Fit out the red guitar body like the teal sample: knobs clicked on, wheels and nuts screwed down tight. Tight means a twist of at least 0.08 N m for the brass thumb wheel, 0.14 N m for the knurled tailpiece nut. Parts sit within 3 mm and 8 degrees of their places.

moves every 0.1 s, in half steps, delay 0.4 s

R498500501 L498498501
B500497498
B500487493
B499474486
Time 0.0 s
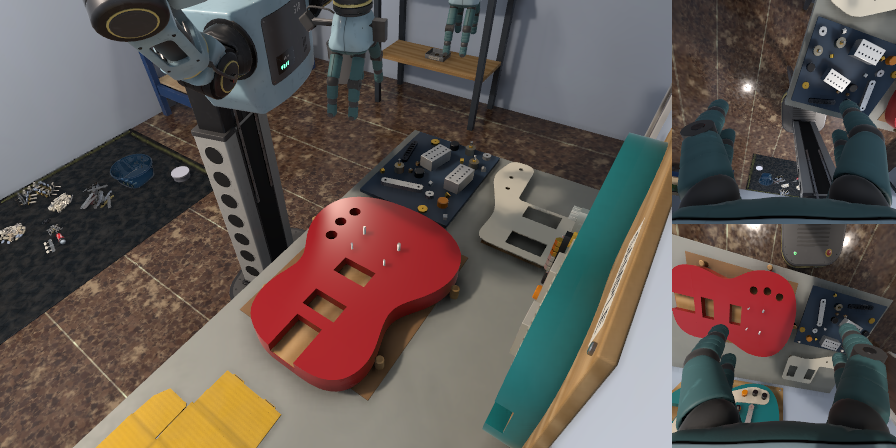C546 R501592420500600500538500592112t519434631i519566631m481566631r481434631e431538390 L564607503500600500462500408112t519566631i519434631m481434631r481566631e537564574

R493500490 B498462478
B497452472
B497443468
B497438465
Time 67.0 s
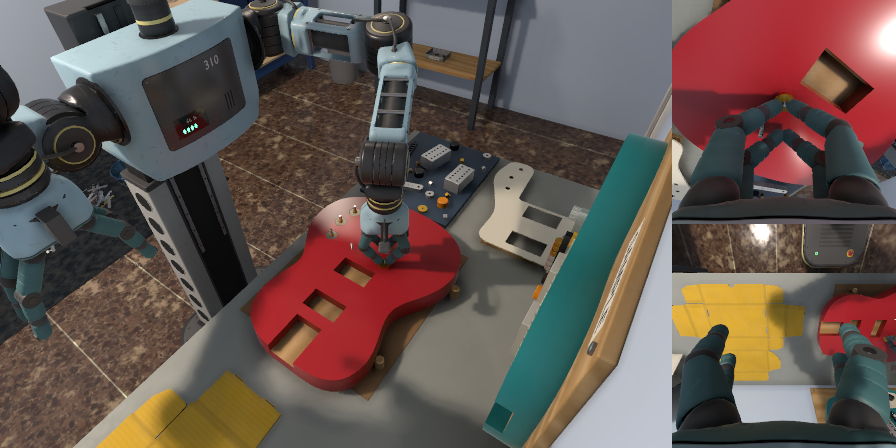C546 R423592322500600500560500580112t519434631i519566631m481566631r481434631e352562334 L511656383501600508400500509004t519510631i519491631m481494630r481504630e518587454

L499498503500496500500t499505500i500494500m500491501r500511501
L495496504500476500500t499505500i500493500
L491496504500450500500t499505501
L486498502500412500500t500502500e499494498
L482500499500382500500i500499500
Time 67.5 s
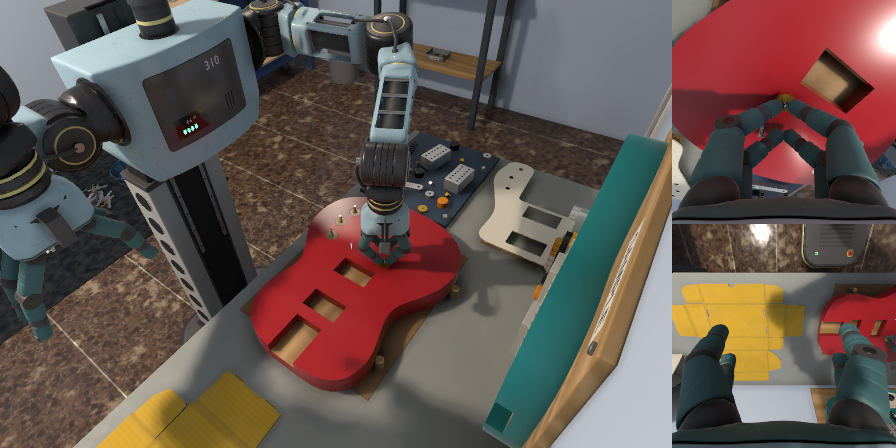C546 R424592322500600500560500580112t519434631i519566631m481566631r481434631e352562334 L511656384501600508400500509005t519511630i519490630m481492630r481507630e518587454

L482500492500360500500t500499500
L483498490500350500500
L484498487500346500500
L487498484500346500500
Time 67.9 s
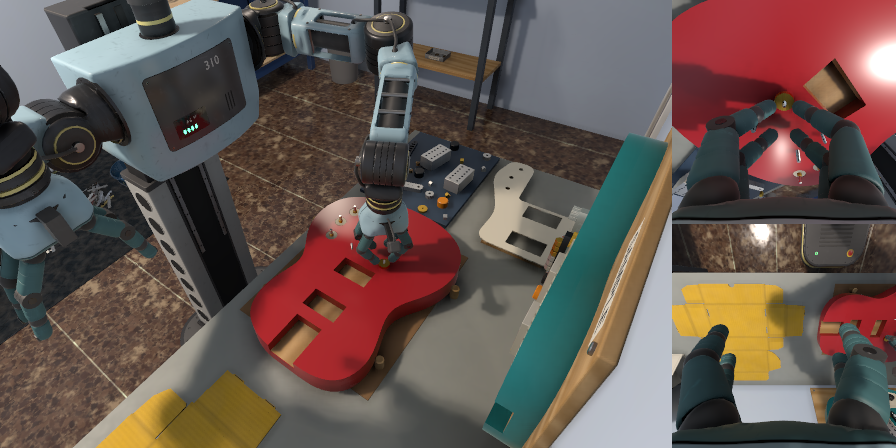C546 R423592322500600500560500580112t519434631i519566631m481566631r481434631e352562334 L510656384498600508402500479016t518516631i519484631m481485631r481515631e518587454

L492500482500346500500
L496500480500346500500
L502500480498346501500
L506500482498346501500
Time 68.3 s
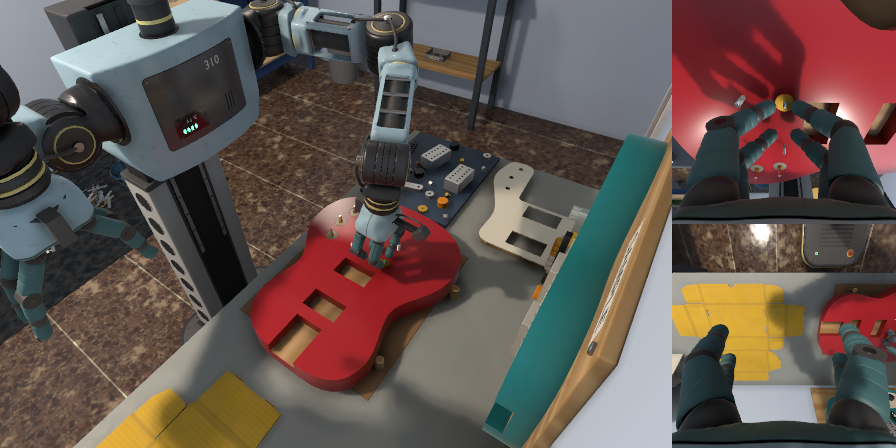C546 R424592322500600500560500580112t519434631i519566631m481566631r481434631e352562334 L507656381492600504458500409015t518515631i519484631m481485631r481515631e518587454

L511498485500346500500
L514498486500346500500e497484497
L517498489500346500500e497486493
L520498492500346500500e497486493
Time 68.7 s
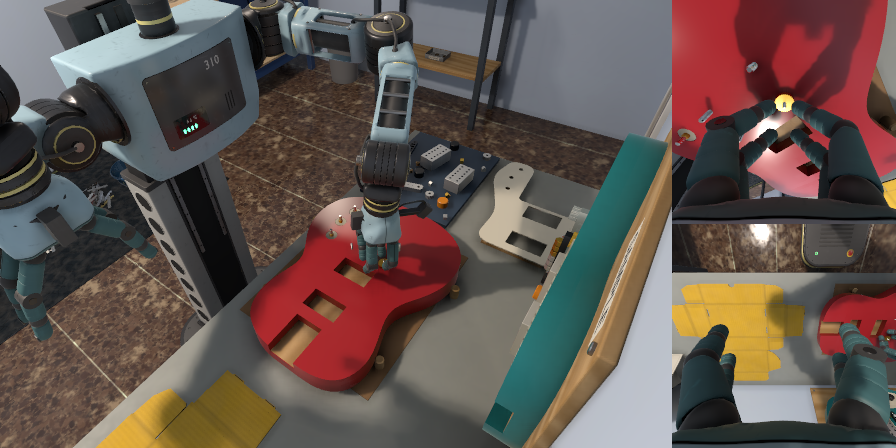C546 R424592322500600500560500580112t519434631i519566631m481566631r481434631e352562334 L507656377492600497540500408015t518515631i519484631m481485631r481515631e518587454

L521500498500346500500e497488499
L522500502498350501500
L518500506500370500500
L514498507500396500500
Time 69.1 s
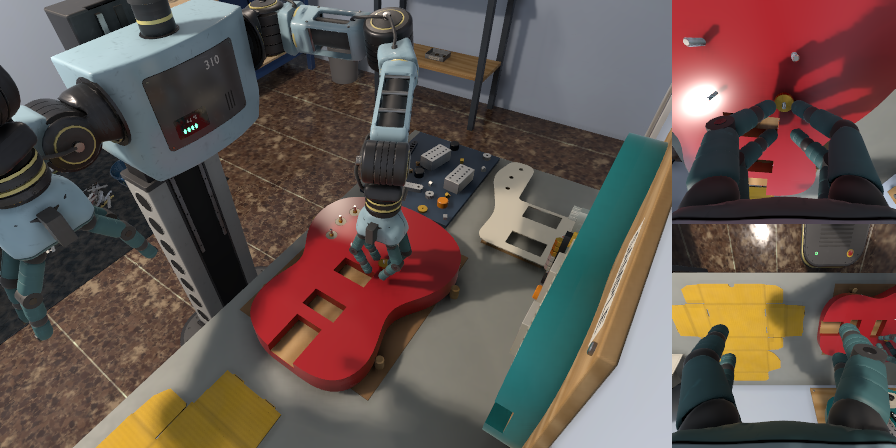C546 R424592322500600500560500580112t519434631i519566631m481566631r481434631e352562334 L509656375497600492591500459015t518515631i519484631m481485631r481515631e518585454

L509498507500434500500
hold
hold
hold
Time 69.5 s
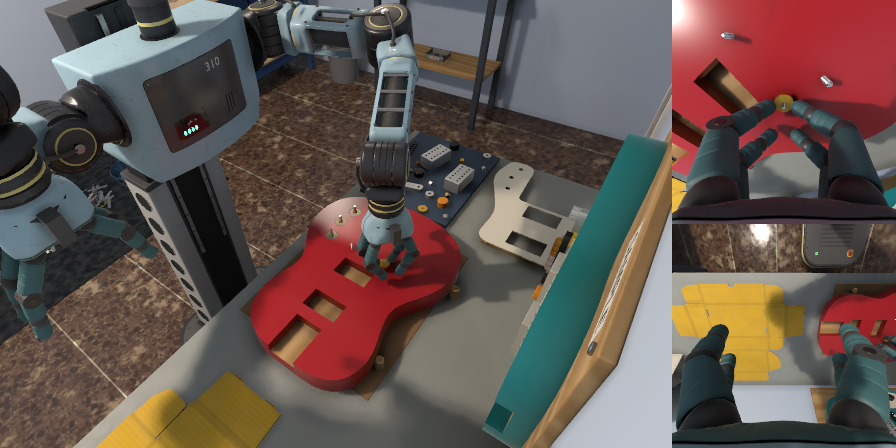C546 R424592322500600500560500580112t519434631i519566631m481566631r481434631e352562334 L512656375503600492594500535015t518515631i519484631m481485631r481515631e517584454

hold
hold
L499502503t500495500i500504500m500505500r500495500
L499504503
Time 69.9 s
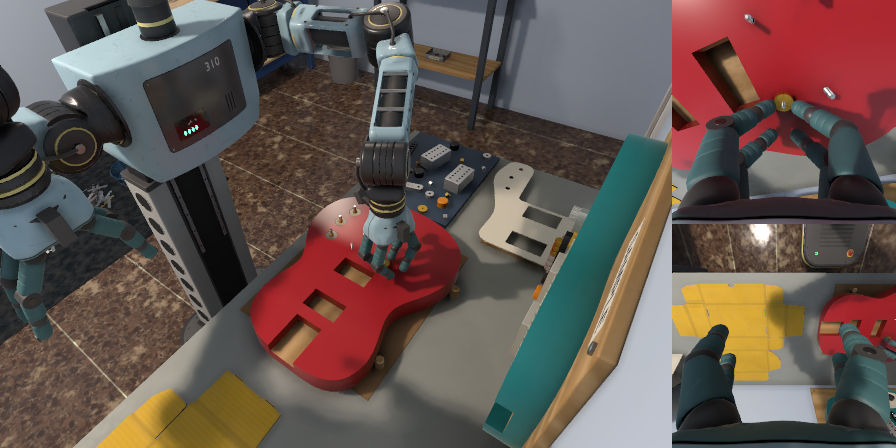C546 R424592322500600500560500580112t519434631i519566631m481566631r481434631e352562334 L513656375505600493584500555015t518515631i519484631m481485631r481515631e517583454

L499506503t500495500i500504500m500505500r500494500
L499504503500504500500t500495500i500504500m500505500r500494500
L496506502500522500500t500495500i500505500m500505500r500494500
L491506499500550500500t500494500m500505500r500495500
L486506497500588500500t500494500i500506500m500504500
L480508498500620500500t500496498i500504498m500504498r500495498
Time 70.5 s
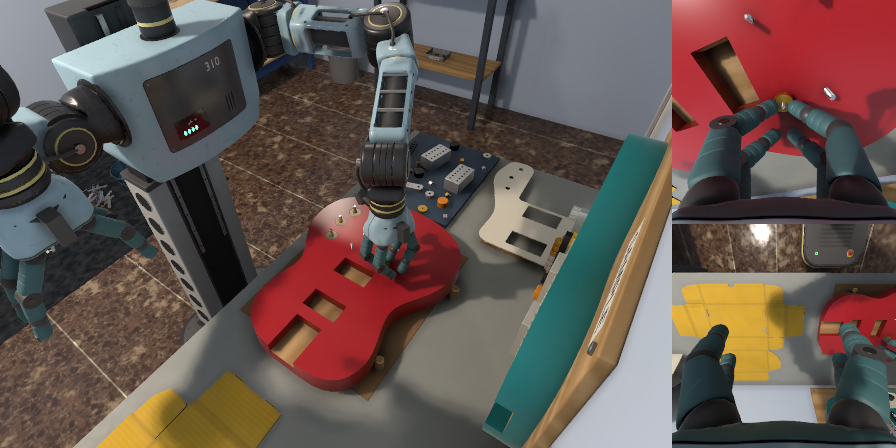C546 R423592322500600500560500580112t519434631i519566631m481566631r481434631e352562334 L513656375505600493584500554008t518511631i519487631m481490631r481510631e517583454

L477508501498642501500t500491495i500514494m500513493r500486493
L474508506498650501500t500485491i500522488m500521487r500478487
L477508512498654501500t500482491i500524486m500523486r500476485
L478506516498656501500
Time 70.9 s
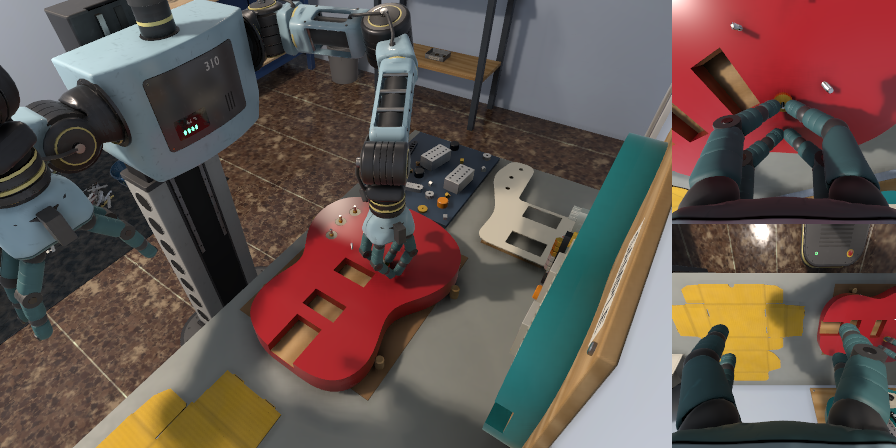C546 R423592322500600500560500580112t519434631i519566631m481566631r481434631e352562334 L513656375503600492594500535004t518509632i519489632m481493632r481507632e517584454

L482506520498656501500i500524487
L486506523499656503500e500508500
L491506525501656502500
L494506526501656502500
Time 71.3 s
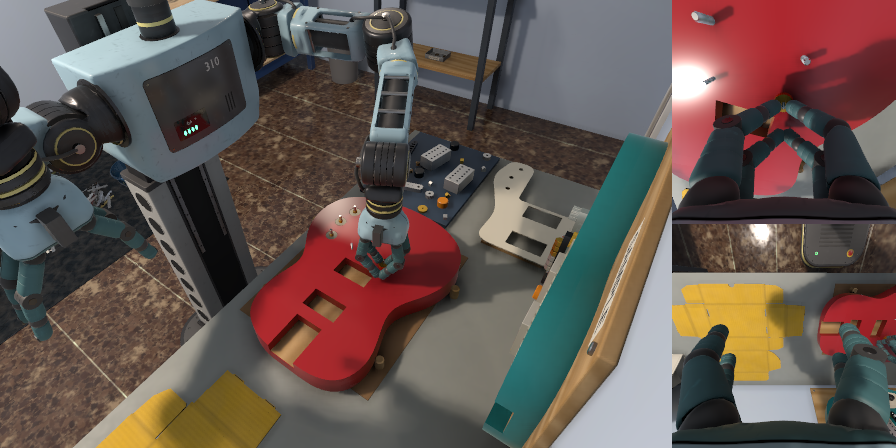C546 R423592322500600500560500580112t519434631i519566631m481566631r481434631e352562334 L509656375496600493587500450004t518509631i519489631m481495631r481505631e518586454

L501506528500654500500
L505506528501654502500
L511506526501654502500
L514506522501656502500
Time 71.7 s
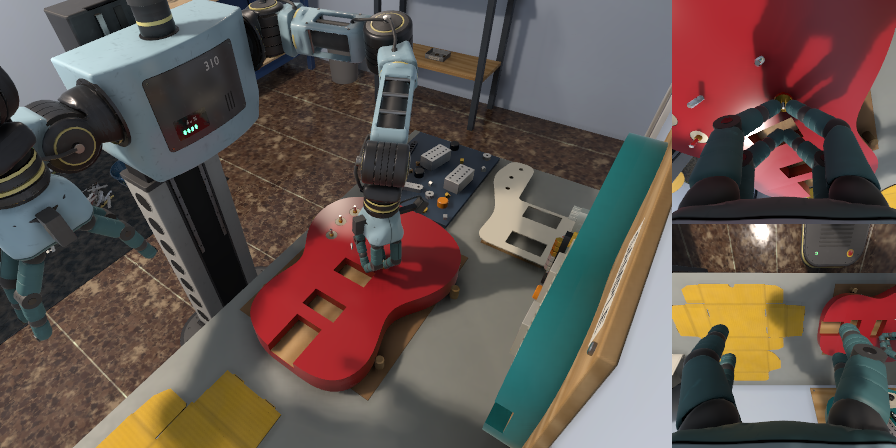C546 R423592322500600500560500580112t519434631i519566631m481566631r481434631e352562334 L507656377492600497530500404004t518509631i519489631m481495631r481505631e518587454

L518506518500656500500
L521506515500652500500
L520506511502632499500
L516506508502606499500
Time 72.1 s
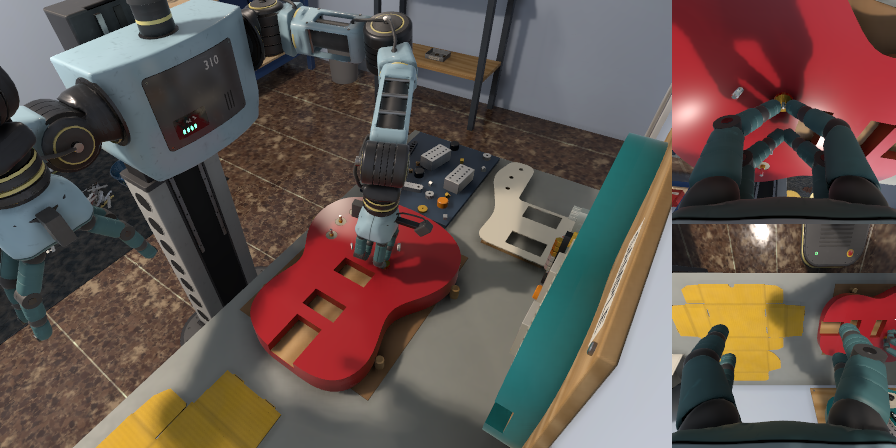C546 R423592322500600500560500580112t519434631i519566631m481566631r481434631e352562334 L507656381493600505440500420004t518509631i519489631m481495631r481505631e518587454

L511506506502568499500
hold
hold
hold
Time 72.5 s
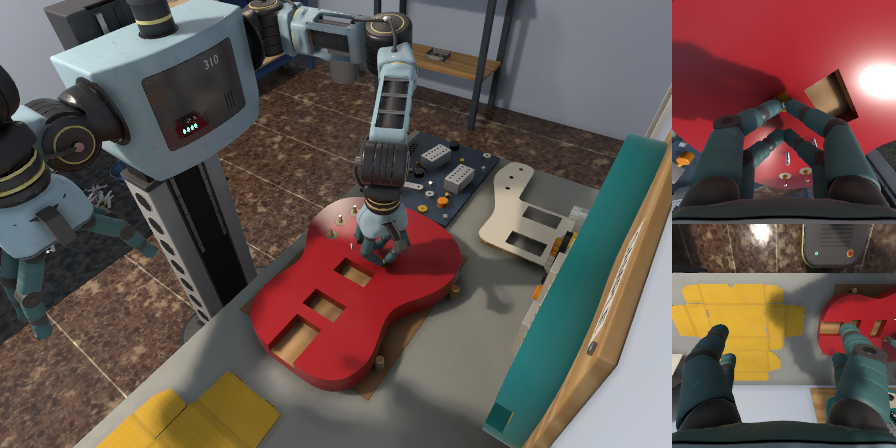C546 R423592322500600500560500580112t519434631i519566631m481566631r481434631e352562334 L510656383499600508401500487004t519509631i519489631m481495631r481505631e518587454

L502506504
hold
Lt500485492i500522488m500520488r500480488
L502504504t500493496i500512494m500508495r500492494
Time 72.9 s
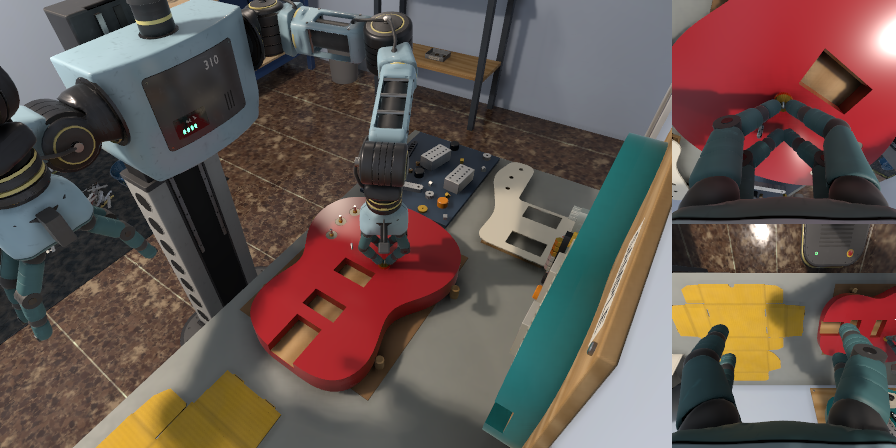C546 R423592322500600500560500580112t519434631i519566631m481566631r481434631e352562334 L511656383501600508400500508004t519509631i519489631m481495631r481505631e518587454

L502500504t500503499i500500499m500495499r500505499
L502498504t500506500i500495500m500490500r500510500
L499496503500488500500t500506501i500494501m500491501r500509501
L493496503500466500500t500506501
L488496503500430500500t500502500i500498500e499494498
L483498501500394500500
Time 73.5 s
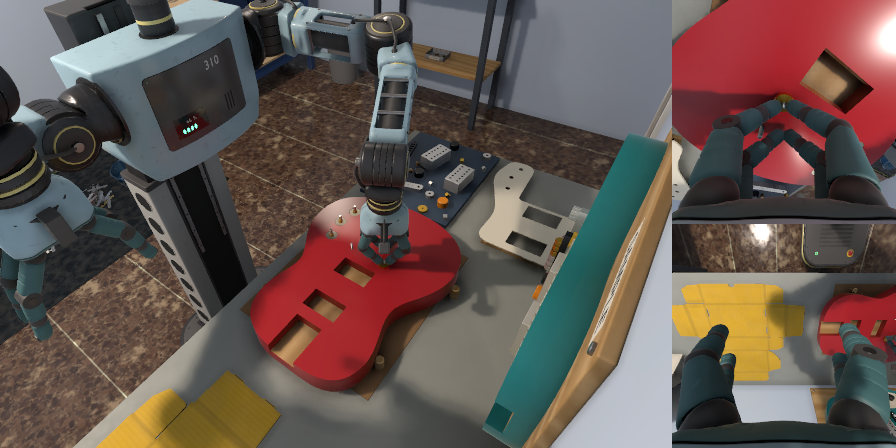C546 R424592322500600500560500580112t519434631i519566631m481566631r481434631e352562334 L511656383501600508400500509005t519511630i519490630m481492630r481508630e518587454

L481498497500368500500t500499500
L481500491500354500500
L484500487500348500500
L485500485500346500500
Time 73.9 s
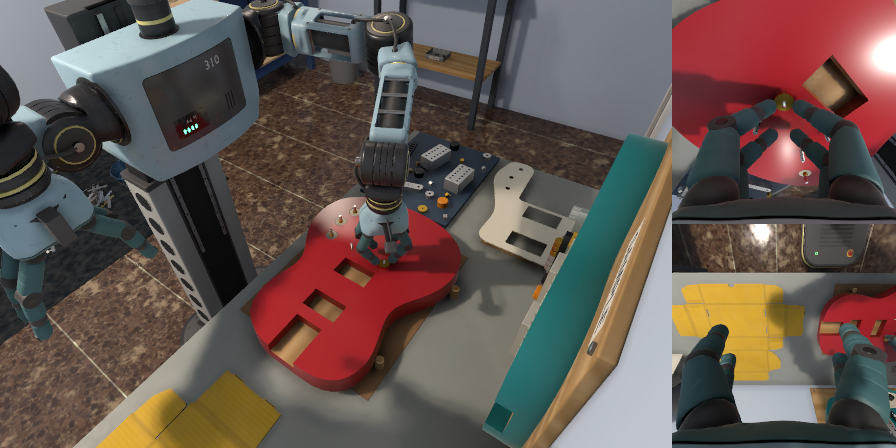C546 R424592322500600500560500580112t519434631i519566631m481566631r481434631e352562334 L510656384499600508401500487016t519516631i519484631m481485631r481515631e518587454

L490500482500346500500
L494498481498346501500
L500498480498346501500e502492499
L503498481498346501500
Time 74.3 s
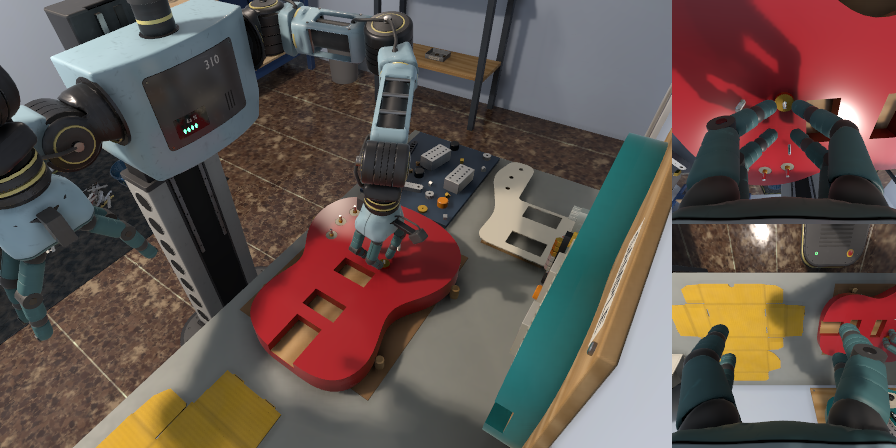C546 R424592322500600500560500580112t519434631i519566631m481566631r481434631e352562334 L507656381493600505448500414015t519516631i519485631m481485631r481515631e518587454

L508500484500346500500
L511498485500346500500
L517498489500346500500
L520498492500346500500
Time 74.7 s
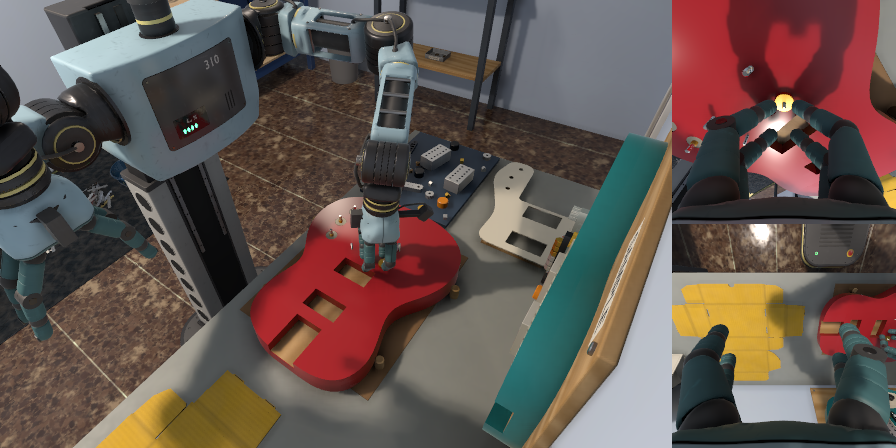C546 R424592322500600500560500580112t519434631i519566631m481566631r481434631e352562334 L506656378492600498520500402015t519516631i519485631m481485631r481515631e518587454

L520500496498346501500
L522500500498346501500
L519500503500360500500
L518498506500382500500
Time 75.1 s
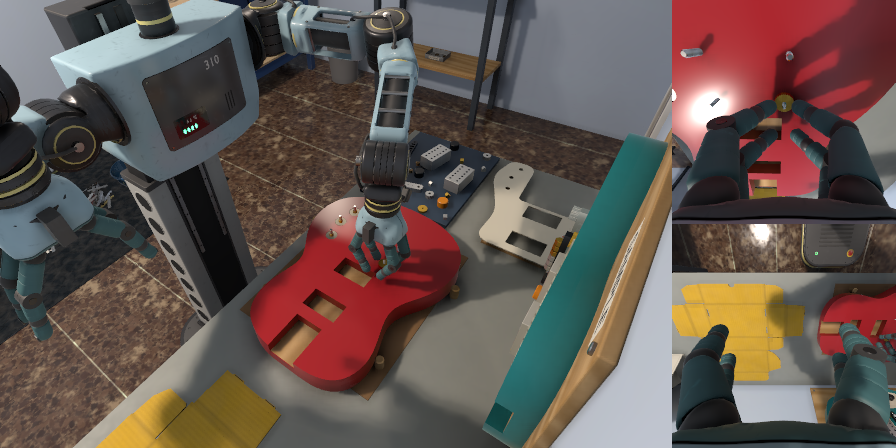C546 R424592322500600500560500580112t519434631i519566631m481566631r481434631e352562334 L509656375496600493586500450015t519516631i519485631m481485631r481515631e518585454

L511498506500416500500
L507498506500450500500
hold
hold
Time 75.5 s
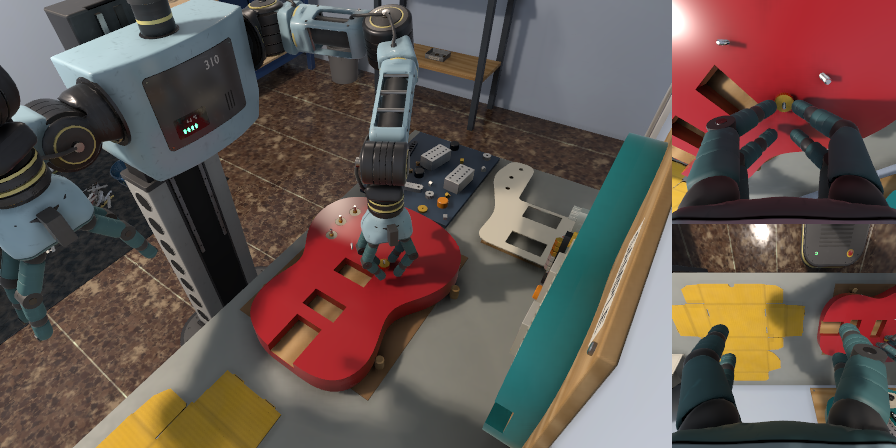C546 R424592322500600500560500580112t519434631i519566631m481566631r481434631e352562334 L512656375503600492594500535015t519516631i519485631m481485631r481515631e517584454

hold
hold
L499502503t500495500i500504500m500505500r500495500
L499504503
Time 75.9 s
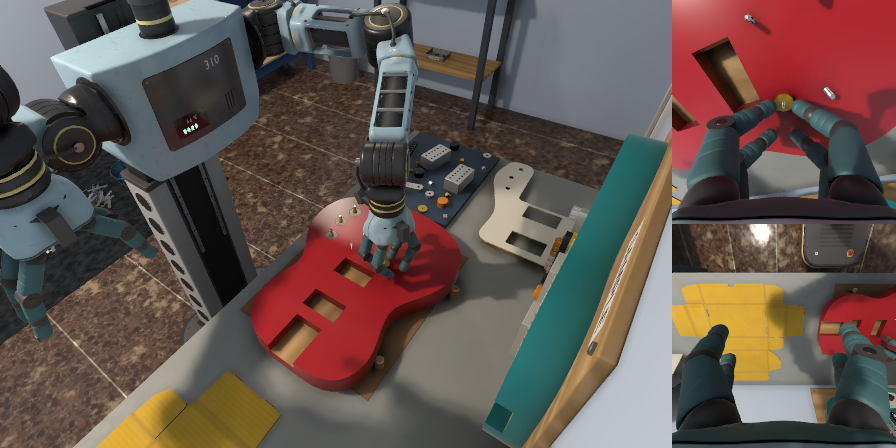C546 R424592322500600500560500580112t519434631i519566631m481566631r481434631e352562334 L513656375505600493584500555015t519516631i519485631m481485631r481515631e517583454

L499506503t500495500i500504500m500505500r500495500
L499506503500504500500t500494500i500504500m500505500r500495500
L496506502500524500500i500505500m500505500r500495500e498498494
L491506499500550500500t500493499m500505500r500495500
L486506497498588501500t500495498i500504498m500503498r500496498
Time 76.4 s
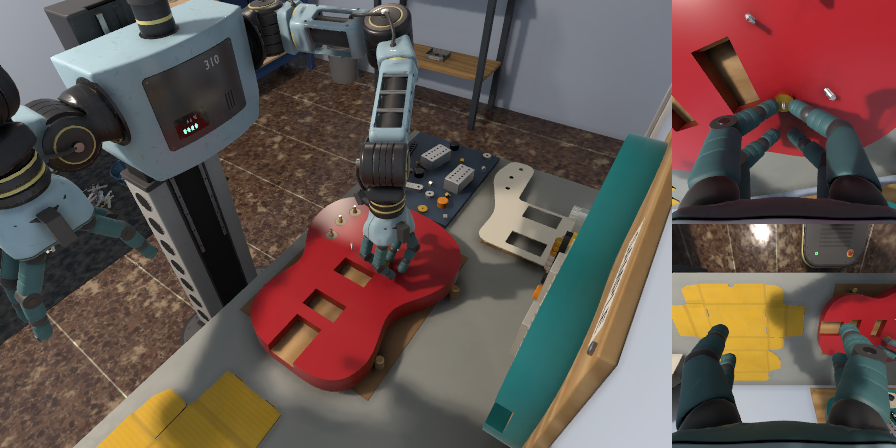C546 R424592322500600500560500580112t519434631i519566631m481566631r481434631e352562334 L513656375505600493584500555008t519512631i519488631m481489631r481511631e517584454

L480508500498620501500t500490495i500513494m500511494r500488494
L477508501498642501500t500485492i500521489m500519489r500481489
L474506506498652501500t500483491i500524487m500521487r500479487
L477506512498654501500
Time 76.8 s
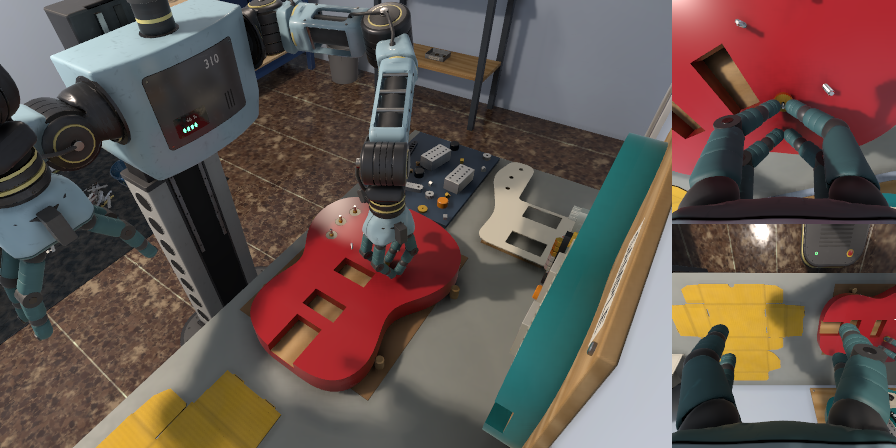C546 R423592322500600500560500580112t519434631i519566631m481566631r481434631e352562334 L513656375503600492593500536004t519509632i519489632m481493631r481507631e517583453

L478506516500654500500m500520488r500480488
L481506521500654500500
L484506524500656500500
L489506526501656502500
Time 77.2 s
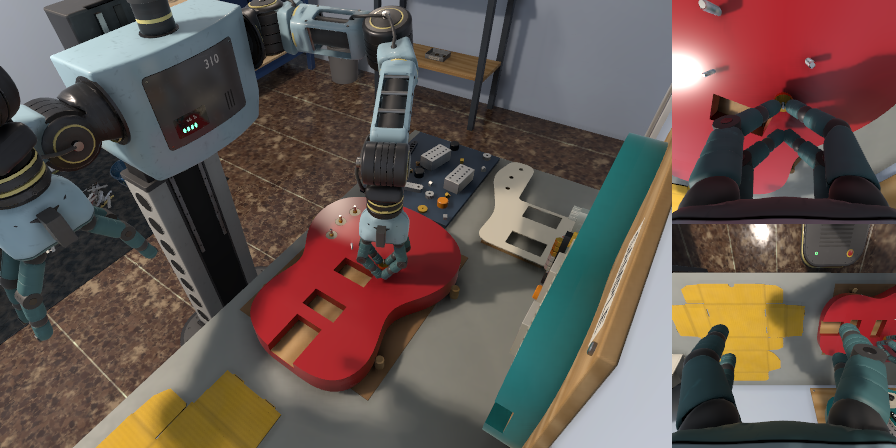C546 R424592322500600500560500580112t519434631i519566631m481566631r481434631e352562334 L509656375497600492591500459004t519509631i519489631m481495630r481505630e517585454

L494506528501656502500
L501506528501656502500
L505506528501656502500
L511506526501654502500
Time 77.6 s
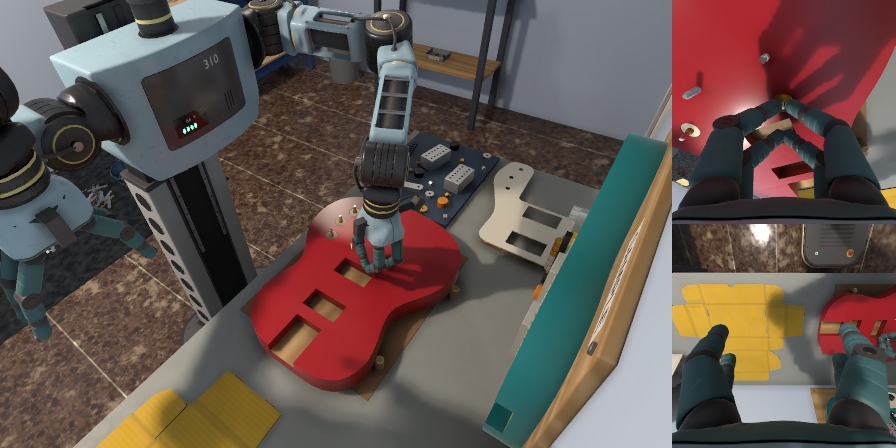C546 R423592322500600500560500580112t519434631i519566631m481566631r481434631e352562334 L506656377493600497530500405004t519509631i519489631m481495630r481505630e518587454

L514506522501654502500
L518506518501654502500
L521506515503652501500
L520506511502632499500
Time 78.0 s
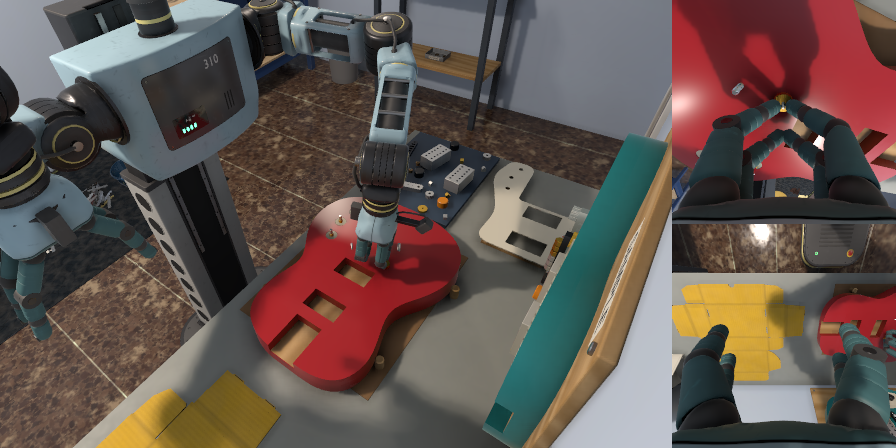C546 R423592322500600500560500580112t519434631i519566631m481566631r481434631e352562334 L507656381493600504448500415004t519509631i519489631m481495630r481505630e518587454

L516506508502606499500e499492498
L511506506500568500500
hold
hold
